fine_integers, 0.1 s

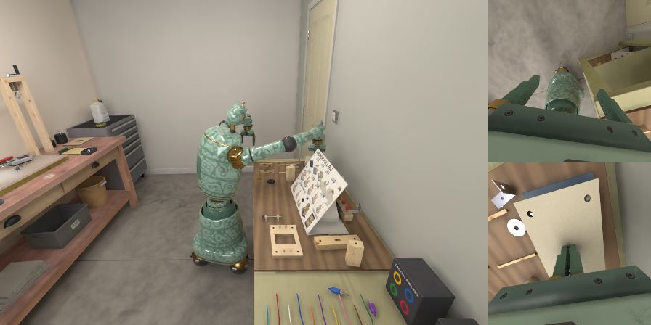R 691 -189 104, 0 0 -100, 91 -40 0, 4. L 337 332 102, -2 0 -100, 64 -77 -1, 110. Base. Camera -119 -1485 765, 20 89 -41, 97 -24 -5
69060,-18927,10384,-26287,-17115,17,387,33725,33170,10204,-29506,-10747,254,11000,0,0,0

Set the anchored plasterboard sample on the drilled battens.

69117,-18904,9528,-26287,-17115,19,9,33702,33169,10210,-29506,-10747,251,11000,4,-6,-2
